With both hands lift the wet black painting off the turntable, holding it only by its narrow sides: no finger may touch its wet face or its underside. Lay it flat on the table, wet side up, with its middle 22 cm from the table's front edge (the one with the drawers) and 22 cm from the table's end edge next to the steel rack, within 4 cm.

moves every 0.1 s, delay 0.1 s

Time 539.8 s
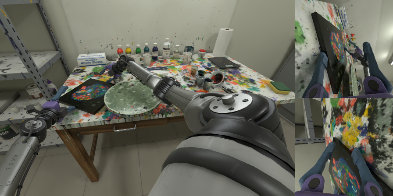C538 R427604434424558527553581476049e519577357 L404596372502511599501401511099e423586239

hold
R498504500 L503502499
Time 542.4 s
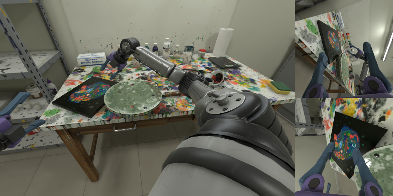C538 R445584403435574520569568476050e549571359 L401577331502510599501401510100e411606205

R519502448498497492500
R519501448497497492500
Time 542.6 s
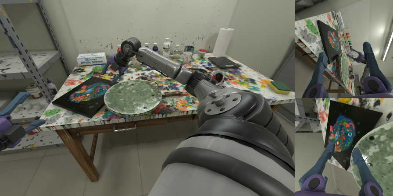C538 R449584391440578518574563477050e555569358 L401577331502510599501401510100e411606205

R519501449497497492500
R518501449498497492500
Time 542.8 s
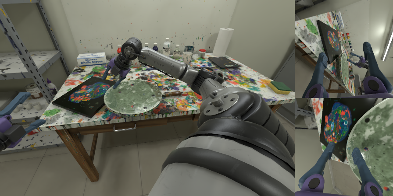C538 R453584380444581516578558477050e559567357 L401577332502510599501401510100e411606205

R518502449498497492500
R518501449497497492500
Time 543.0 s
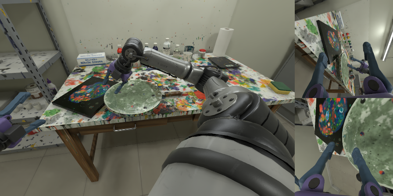C538 R457584368448584515582554478050e562565357 L401577332502510599501401510100e411606205

R519502449497497492500
R518503451497497492500
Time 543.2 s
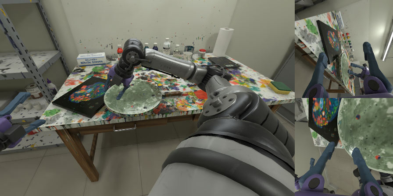C538 R462585357453588512585548479050e562564357 L401577332502510599501401510100e411606205

R516506456498497493500
R512512467498498494500 L500500500
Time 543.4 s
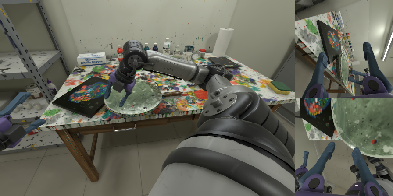C538 R466586347458590510588543480050e562564357 L401577332502510599501401510100e411606205

R507518479498499496500
R503519490499499497500
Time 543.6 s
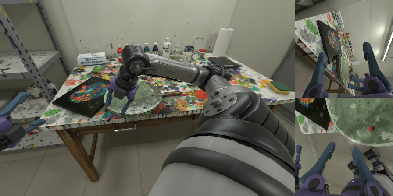C538 R468589340462592509590539480050e562565357 L401577332502510599501401510100e411606205

R501515498
R500508501
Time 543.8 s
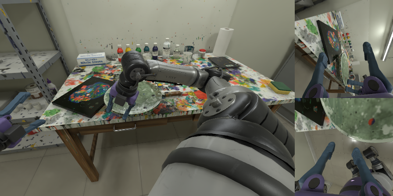C538 R469593339463593509591538481050e562566357 L401577331502510599501401510100e411606205

R500503500499500500500
R500500500
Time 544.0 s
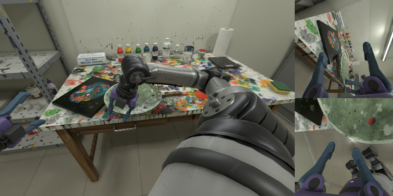C538 R469594339463593508591538481050e562566357 L401577331502510599501401510100e411606205

hold
hold
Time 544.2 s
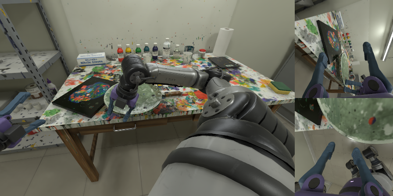C538 R469594339463593508591537480050e563566356 L401577331502510599501401510100e411606205

hold
R500504501500500501500
